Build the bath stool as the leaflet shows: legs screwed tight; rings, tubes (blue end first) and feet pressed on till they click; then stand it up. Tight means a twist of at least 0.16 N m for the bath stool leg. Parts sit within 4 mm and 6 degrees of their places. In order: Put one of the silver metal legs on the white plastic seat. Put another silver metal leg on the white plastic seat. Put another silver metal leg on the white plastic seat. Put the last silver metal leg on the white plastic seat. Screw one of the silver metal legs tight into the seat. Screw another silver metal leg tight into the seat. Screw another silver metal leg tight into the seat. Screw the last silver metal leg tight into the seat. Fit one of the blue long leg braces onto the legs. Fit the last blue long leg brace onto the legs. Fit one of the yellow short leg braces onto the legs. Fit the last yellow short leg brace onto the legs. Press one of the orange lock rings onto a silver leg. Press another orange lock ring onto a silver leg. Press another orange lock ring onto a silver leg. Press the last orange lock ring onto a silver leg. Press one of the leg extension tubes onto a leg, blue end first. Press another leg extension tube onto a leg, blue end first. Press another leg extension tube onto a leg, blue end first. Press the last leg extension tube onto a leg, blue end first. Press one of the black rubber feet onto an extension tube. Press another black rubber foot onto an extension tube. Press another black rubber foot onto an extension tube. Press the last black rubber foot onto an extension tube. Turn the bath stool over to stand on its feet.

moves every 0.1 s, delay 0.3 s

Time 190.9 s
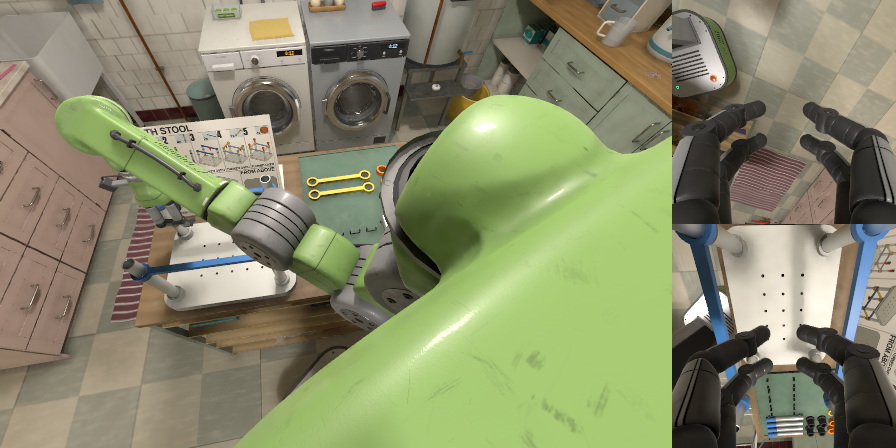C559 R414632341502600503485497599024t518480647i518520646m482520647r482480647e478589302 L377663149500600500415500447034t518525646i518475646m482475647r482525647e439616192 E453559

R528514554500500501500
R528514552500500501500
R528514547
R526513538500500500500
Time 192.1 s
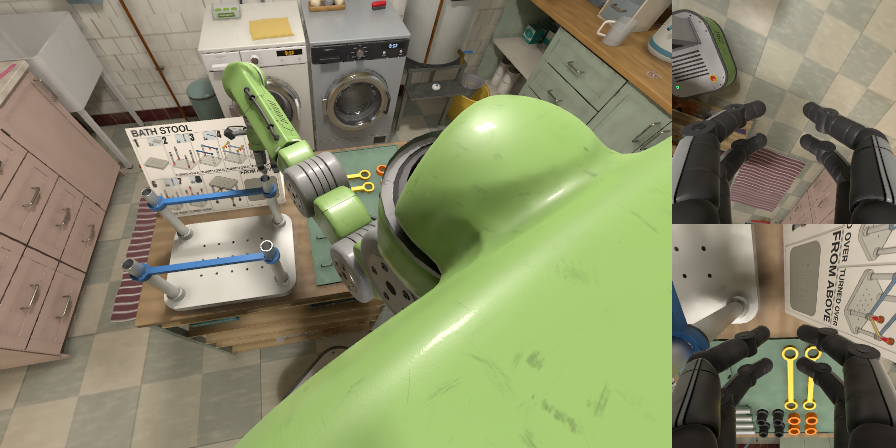C559 R454654396501600499484501599024t518480647i518520646m482520647r482480647e492598331 L377663149500600500415500447034t518525646i518475646m482475647r482525647e439616192 E453559

R553532509
R550531508
R546528507
R537522505501499500500
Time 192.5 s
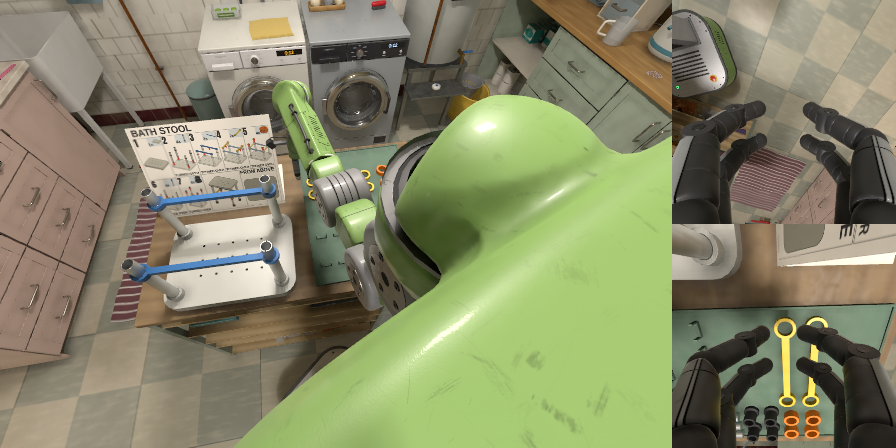C559 R477668402501600499483501599024t518480647i518520646m482520647r482480647e503608330 L377663149500600500415500447034t518525646i518475646m482475647r482525647e438616192 E453559

R527516503
R514508501
R504501500
hold
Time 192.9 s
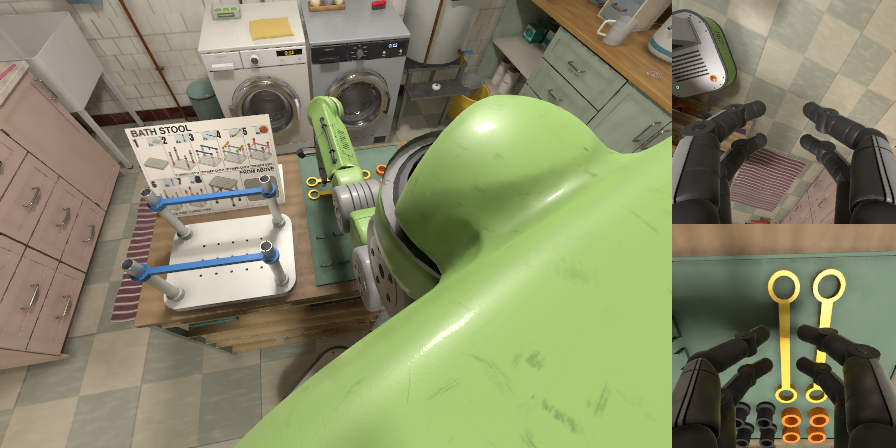C559 R495680405500600500482500598024t518480647i518520646m482520647r482480647e512614330 L377663149500600500415500447034t518525646i518475646m482475647r482525647e438616192 E453559

hold
hold
hold
R500500499
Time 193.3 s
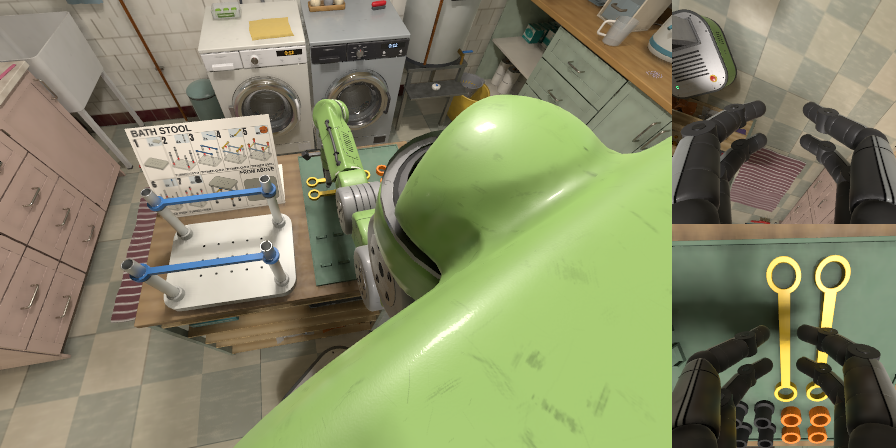C559 R497681405500600500482500598024t518480647i518520646m482520647r482480647e513615330 L377663149500600500415500447034t518525646i518475646m482475647r482525647e438616192 E453559

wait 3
R500512499
R500524500500500501500
R500528500
R501526500
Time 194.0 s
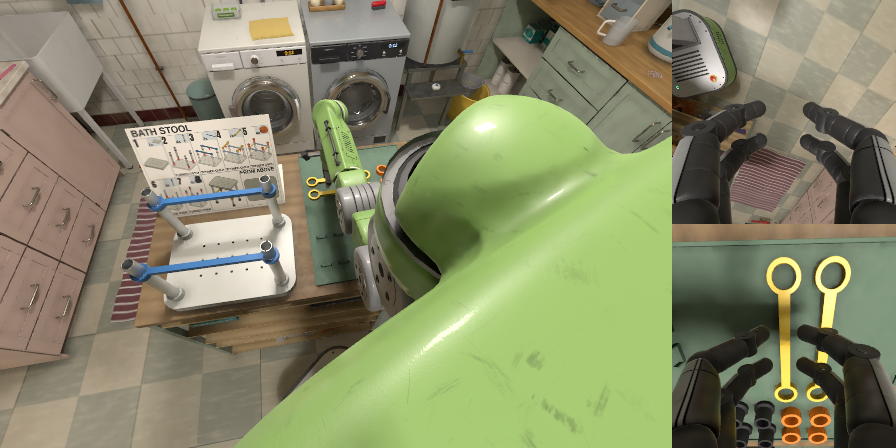C559 R497682405501600500482500598024t518480647i518520646m482520647r482480647e513616330 L377663149500600500415500447034t518525646i518475646m482475647r482525647e438616192 E453559

R500524500500501500500
R500520499
R501511499
R501503499
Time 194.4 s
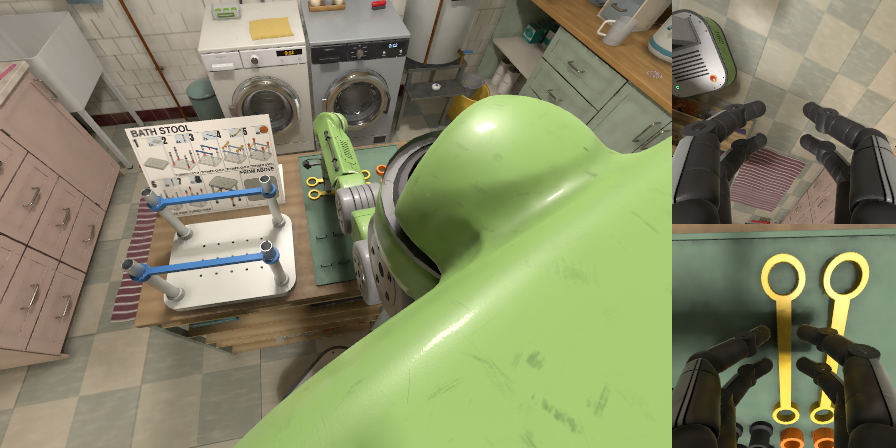C559 R497694405500600499483501598024t518480647i518520646m482520647r482480647e513618332 L377663149500600500415500447034t518525646i518475646m482475647r482525647e438616192 E453559

hold
Rt500503500i500498500m500498500r500503500
Rt500505500i500492500m500495500r500505500
Rt500505500i500491500
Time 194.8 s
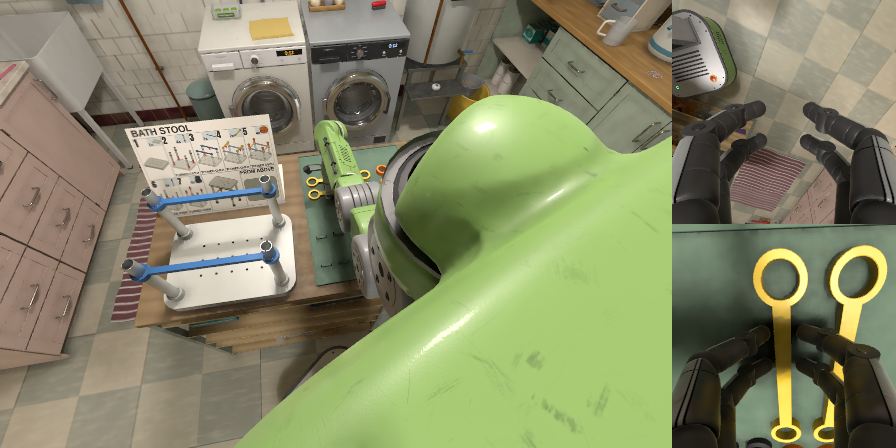C559 R497698406500600500483500599024t518480647i518520646m482519646r482480647e513618332 L377663149500600500415500447034t518525646i518475646m482475647r482525647e438616192 E453559

Rt500505500i500496500m500495500r500505500
Rt500505500i500496500m500495500r500505500
Rt500500499i500501500m500495500r500502500
Rt500511495i500483493m500484493r500516493
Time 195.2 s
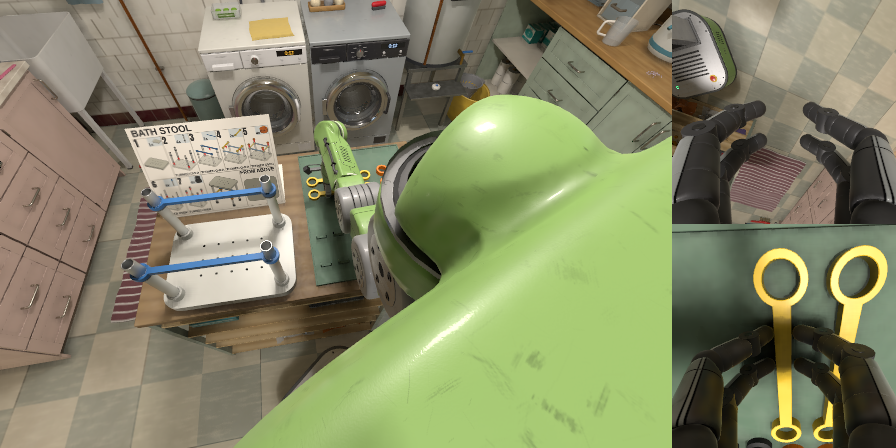C559 R497698406500600500483500599015t518484647i518515646m482517647r482483647e513619332 L377663149500600500415500447034t518525646i518475646m482475647r482525647e438616192 E453559

Rt500522488i500468481m500469482r500531482
Rt500525487i500465479m500467479r500534479
Rt500527485i500463476m500464477r500537476
Rt500529483i500460473m500461474r500540473
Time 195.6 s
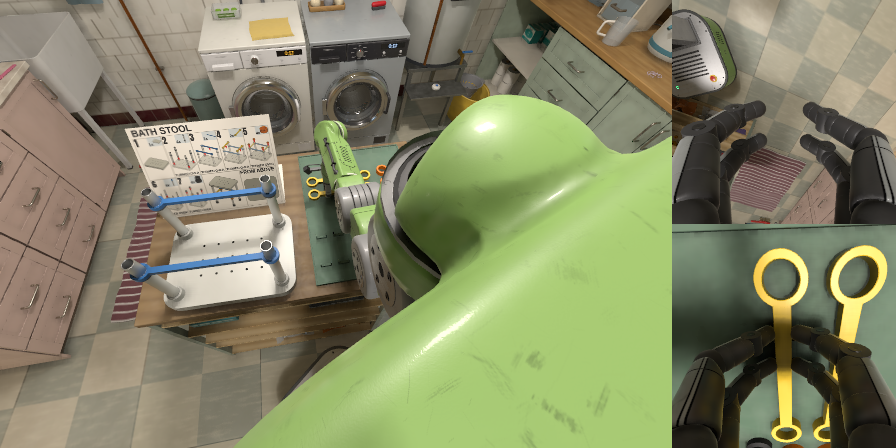C559 R497698406500600500483500599011t518486646i518513646m482513646r482486646e513619332 L377663149500600500415500447034t518525646i518475646m482475647r482525647e438616192 E453559

Rt500530483i500459472m500461473
Rr500540473
R501497499t500529483
R501484499
R499468500500499500500
R496463499500496501500
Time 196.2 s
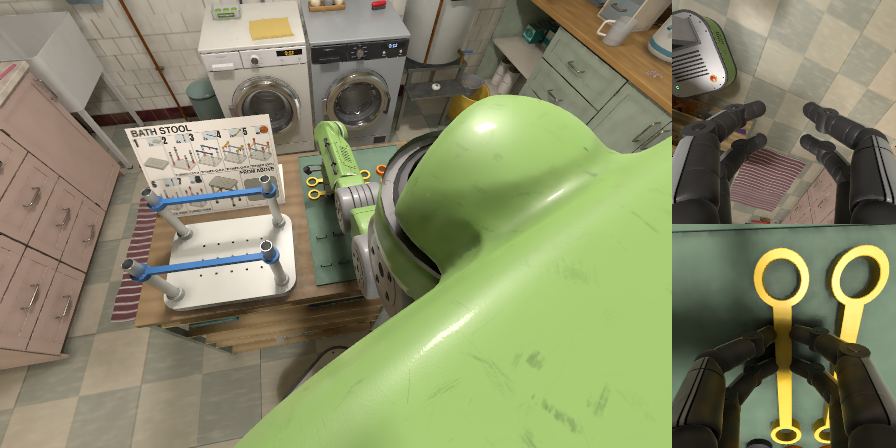C559 R497698405500600500483500599009t518487645i518512645m482512645r482487645e513619332 L377663149500600500415500447034t518525646i518475646m482475647r482525647e438616192 E453559

R491464498499492501500
R482463497499487501500
R474461497499483501500
R467458496498479501500
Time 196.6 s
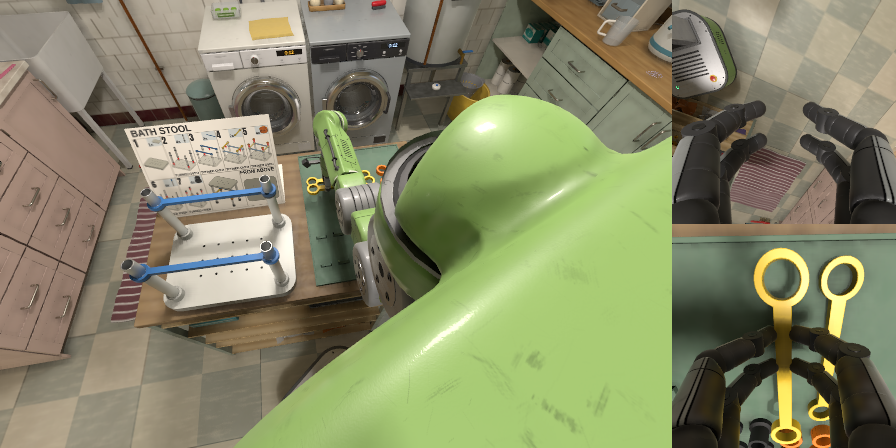C559 R496688405499600500481500598009t518487645i518512645m482512645r482487645e513617330 L377663149500600500415500447034t518525646i518475646m482475647r482525647e438616192 E453559

R461455495498477501500
R457454494498477501500
R456454493499477501500
R456454492499476501500
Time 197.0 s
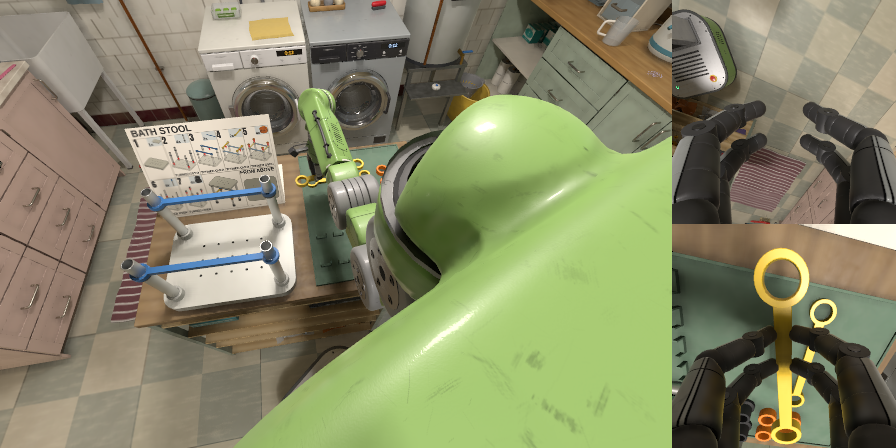C559 R485671404498600498458501591009t518487645i518512645m482512645r482487645e509610331 L377663149500600500415500447034t518525646i518475646m482475647r482525647e438616192 E453559

R457454491499476501500
R459456489499476501500
R463459486500476501500
R471467483500479501500
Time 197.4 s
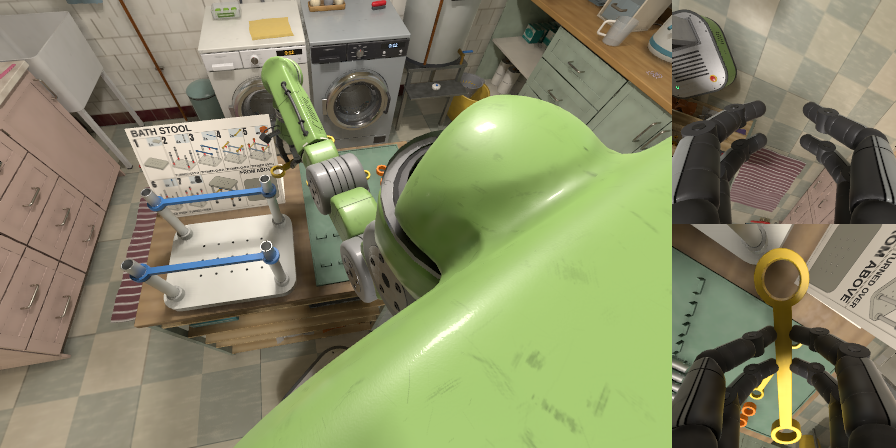C559 R464649401498600496426501567009t518487645i518512645m482512645r482487645e497596334 L377663149500600500415500447034t518525646i518475646m482475647r482525647e439616192 E453559

R479475481500481500500
R483479475501479500500e491496488 Le500499500
R483481469501477501500e493497484
R483484468501476501500e494493481 Le499502500
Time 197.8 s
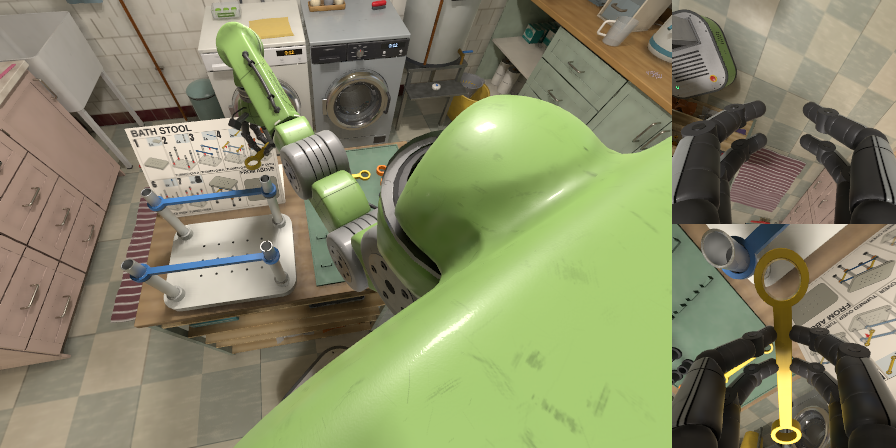C559 R449634394499600496408500538009t518487645i518512645m482512645r482487645e490587332 L377663149500600500415500447034t518525646i518475646m482475647r482525647e439616192 E453559

R484488469501476500500
R487493475501480499500
R491494483500486500500e497495490 Le499501500
R497497492500493500500e499495495
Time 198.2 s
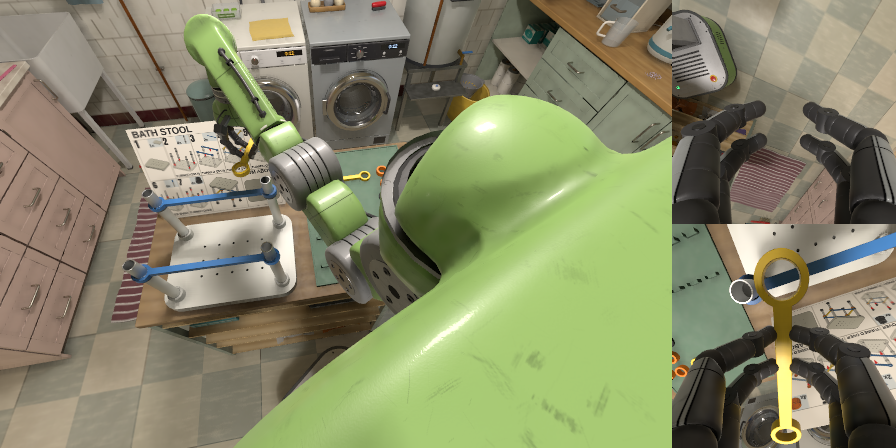C559 R442627383499600498400499508009t518487645i518512645m482512645r482487645e488587326 L377664149500600500415500447034t518525646i518475646m482475647r482525647e439617192 E453559

Re500498500
hold
hold
hold
